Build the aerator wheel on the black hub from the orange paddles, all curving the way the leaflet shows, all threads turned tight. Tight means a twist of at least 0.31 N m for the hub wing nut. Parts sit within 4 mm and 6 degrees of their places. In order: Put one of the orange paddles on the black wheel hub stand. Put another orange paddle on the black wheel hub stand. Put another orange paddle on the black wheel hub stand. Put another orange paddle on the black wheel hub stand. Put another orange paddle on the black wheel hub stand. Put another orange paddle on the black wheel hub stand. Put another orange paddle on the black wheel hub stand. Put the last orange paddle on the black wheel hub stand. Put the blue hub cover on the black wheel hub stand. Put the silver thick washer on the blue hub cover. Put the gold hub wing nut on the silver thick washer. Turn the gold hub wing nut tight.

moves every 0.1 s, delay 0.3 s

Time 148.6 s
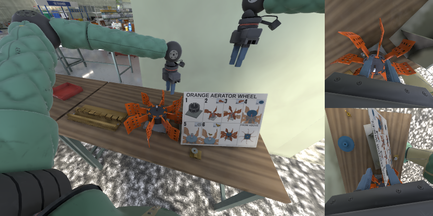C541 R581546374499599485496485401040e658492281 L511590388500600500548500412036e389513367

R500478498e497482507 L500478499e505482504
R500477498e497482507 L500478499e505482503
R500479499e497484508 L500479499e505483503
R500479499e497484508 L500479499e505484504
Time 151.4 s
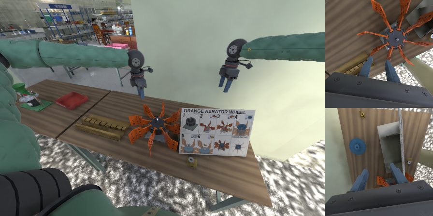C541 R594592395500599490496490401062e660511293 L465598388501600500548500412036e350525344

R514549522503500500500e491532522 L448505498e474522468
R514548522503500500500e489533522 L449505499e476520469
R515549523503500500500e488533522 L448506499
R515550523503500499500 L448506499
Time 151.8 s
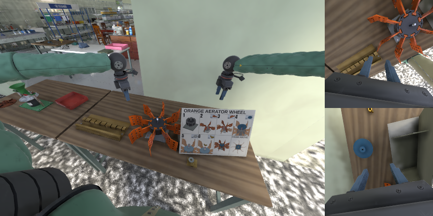C541 R600613405500600494496494400062e659522300 L443602388500600500548500412036e334534328

R514549523503500499500 L452505498
R513547522503500500500 L459504499
R512546519 L470503499
R510542514 L482501499
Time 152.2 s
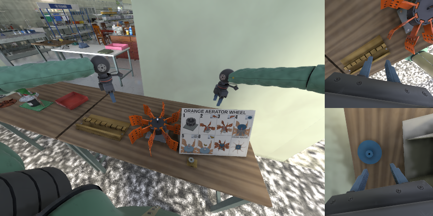C541 R606635416500600497496497400062e656534307 L421605389501600500548500412036e323545311

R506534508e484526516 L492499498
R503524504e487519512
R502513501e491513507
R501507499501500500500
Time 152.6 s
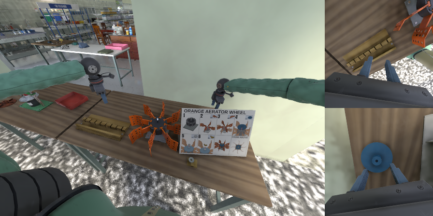C541 R610653423500600499496499400062e652548313 L410607389500600500548500412036e318551301

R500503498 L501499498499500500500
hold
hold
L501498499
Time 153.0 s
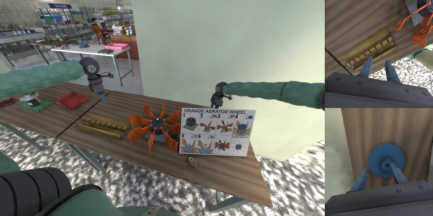C541 R611660424500600499496499400062e650551315 L409606389500600500548500412036e317551300

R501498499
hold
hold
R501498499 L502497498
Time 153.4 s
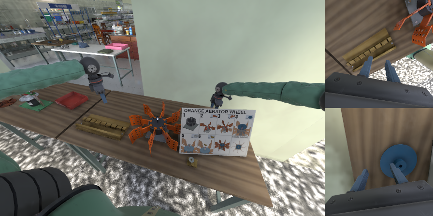C541 R611660424500600500496500400062e650552315 L409606389500600499548499412036e318551301

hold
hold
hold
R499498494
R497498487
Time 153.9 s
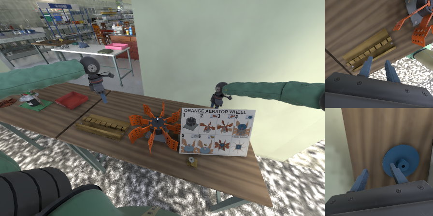C541 R611660424500600500496500400062e650552315 L410606389500600499548499412036e318551301

R494499478
R492500470501500500500
R491503467
R490506469
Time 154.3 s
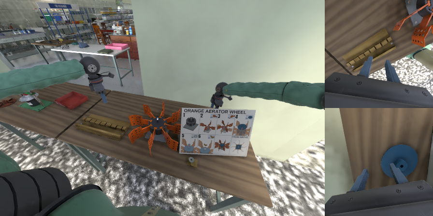C541 R610660422500600500496500400062e651551314 L410606389500600499548499412036e318551301

R493511476e502504498
R496515484
R498516492
R499515496
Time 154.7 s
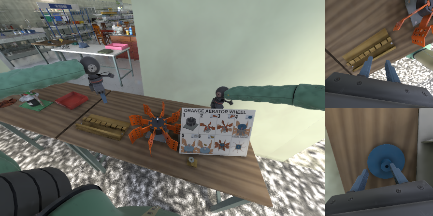C541 R606662410500600501496501400062e657549308 L409606389500600499548499412036e318551302

R500511498
R501507498500500500460
R501502498500500500460
R501499499500500500460
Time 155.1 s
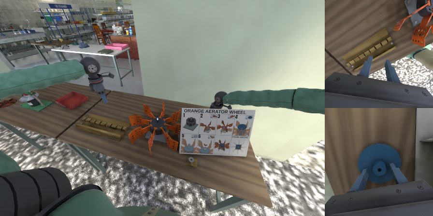C541 R605669406500600500496500400062e657551308 L409606389500600499548499412036e318551302

R500498499500500500460
R500499499501500500464
hold
R501498499
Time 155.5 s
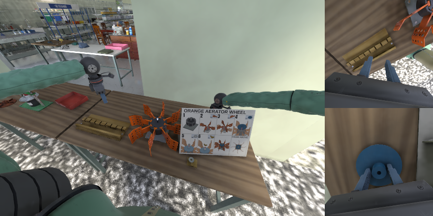C541 R605671406500600500496500400037e657553308 L409606389500600499548499412036e318551301

R501493499500500500500
R500485499
R494474498500499500500
R487465496500497500500 L500498498
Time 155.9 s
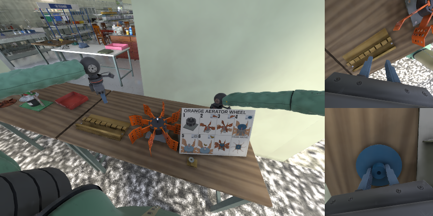C541 R605671406500600500496501400036e657553308 L409606389500600499548499412036e318551302

R477461494500494500500e493481506
R468459493500492500500
R460462493500490500500
R458467494499489501500
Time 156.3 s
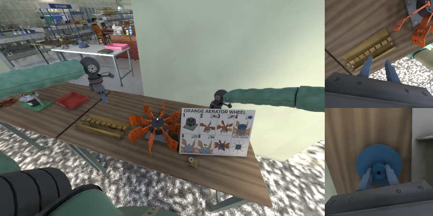C541 R602662405501600501498501400036e658548306 L409606389500600499548499412036e318551301

R454468495500488501500
R454472494500487500500e479489518
R452475493500486500500e476489520
R450477492500486500500e474491521
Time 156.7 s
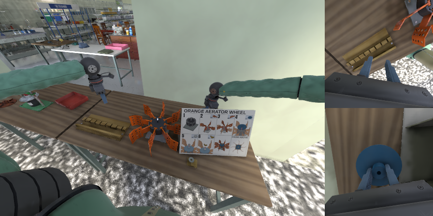C541 R587647403500600501512501401036e655539309 L409607389500600499548499412036e318551302

R449480491500485500500e474495521
R450483490500485500500e473496521
R449485489500485501500e472497521
R449487488500484501500e471500521
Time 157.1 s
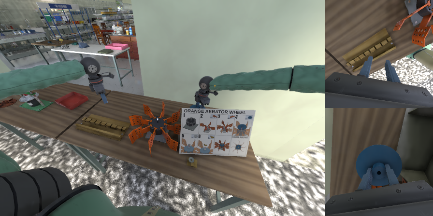C541 R566637401500600501531501405036e647532315 L409606389500600499548499412036e318551301

R449489486500484500500e468500522
R449491485500483500500e468500521
R450491483500483500500
R450492481500482500500
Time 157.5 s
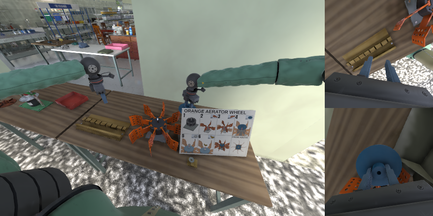C541 R544631397500600501552501415036e637529322 L410607389500600499548499412036e318551301

R450493480500481501500
R451494479500480501500
R452495477500479500500e464503518
R454495476500479500500e463502517
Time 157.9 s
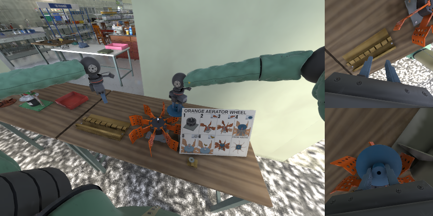C541 R525628391500600501569500428036e625528330 L410606389500600499548499412036e319551301

R461497479500481500500e469505514
R469501482500483501500e474510512
R483506488500489501500
R494508494500495500500
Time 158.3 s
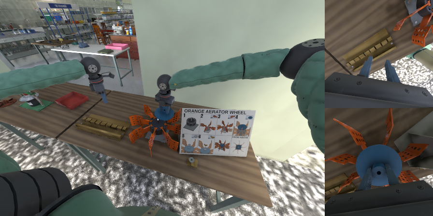C541 R504626383500600500588500452036e612527336 L410607389500600499548499412036e319551302

R499508497
R500506499
hold
hold
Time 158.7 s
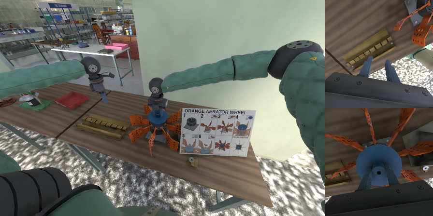C541 R493628377500600500596500471036e607529339 L411606389500600499548499412036e319551302

hold
R501498498
hold
hold
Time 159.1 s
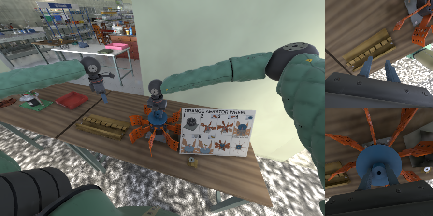C541 R493630377500600500596500471036e606530339 L410606389500600499548499412036e319551302

R502500499
R502502499
R502504499
R501505499
R500506499
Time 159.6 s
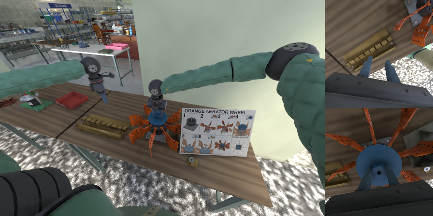C541 R493631377500600500596500471036e606530339 L410606389500600499548499412036e319551302

R500505499
R501502499
hold
R501498498
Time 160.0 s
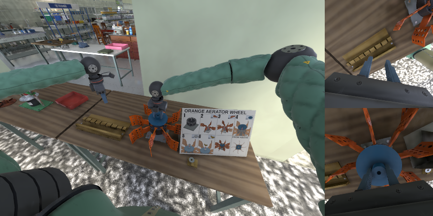C541 R493634377500600500596500471036e606532340 L410606389500600499548499412036e319551302

hold
hold
hold
hold
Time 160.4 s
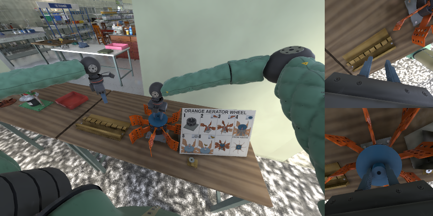C541 R493635377500600500596500471036e606533340 L410606389500600499548499412036e319551302

R500499499
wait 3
R501502499
R501506499
R501511499
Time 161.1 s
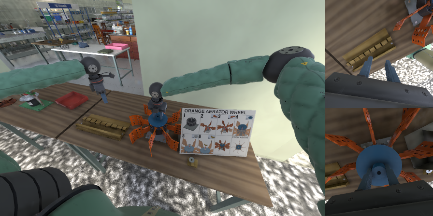C541 R493635377500600500596500471036e606533340 L410606389500600499548499412036e319551302

R501514499
R500513498
R500510498
R501506499
